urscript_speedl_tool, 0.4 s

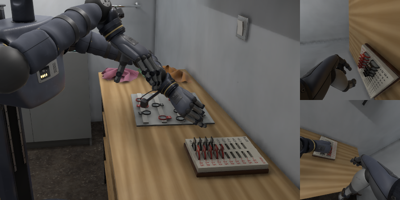R -29 313 862, 0 100 0, 95 0 -30, 96, tips 15 -12 123, 21 106 124, 4 106 125, -13 107 122, -28 104 102. L 185 493 981, 79 60 7, -10 2 100, 17, tips 15 -25 124, 15 -70 126, 6 -43 74, -10 -40 66, -21 -39 59. Base. Camera 627, 1 39 92, 100 -3 0

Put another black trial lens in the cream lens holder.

speedl(in_tool([0.000, 0.000, 0.000, 0.00, 0.00, 0.00]), a=5) # right
rq_move(0) # right
set_thumb([0.000, 0.000, 0.000]) # right
set_index([0.000, 0.000, 0.000]) # right
set_middle([0.000, 0.000, 0.000]) # right
set_ring([0.000, 0.000, 0.000]) # right
set_little([0.000, 0.000, 0.000]) # right
speedl(in_tool([0.099, 0.112, -0.070, 0.00, 0.06, -0.01]), a=5) # left
rq_move(211) # left
set_thumb([0.000, 0.000, 0.000]) # left
set_index([0.000, 0.000, 0.000]) # left
set_middle([0.000, 0.000, 0.000]) # left
set_ring([0.000, 0.000, 0.000]) # left
set_little([0.000, 0.000, 0.000]) # left
set_base([0.000, 0.000, 0.000])
